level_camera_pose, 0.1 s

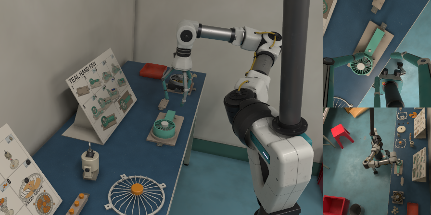R 120 607 1161, 0 100 0, 97 0 -23, 79, tips 0 -46 200, 40 23 200, -40 23 200. Base. Camera 760, 4 49 87, 100 -8 0
R530652540500600500597500477079t500500500i500500500m500500500 B500500500

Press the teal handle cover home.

done
